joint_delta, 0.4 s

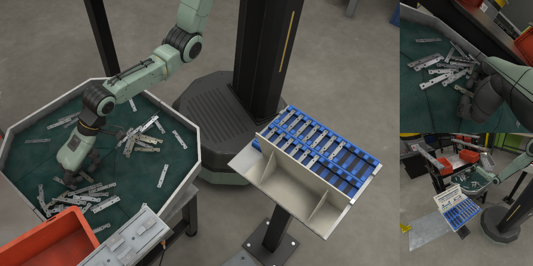R joints -22 22 79 -2 -62 3, 685 260 -2, 3 2 -100, 94 33 4, 10, tips 22 34 129, 24 75 131, 8 52 89, -14 48 80. Torso joints 452. Base. Camera 620 923 1010, -26 -52 -81, -89 45 -1

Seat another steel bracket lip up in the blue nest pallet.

R503499499502503497491t500507498i501493498m500500494r500500495 B500500500
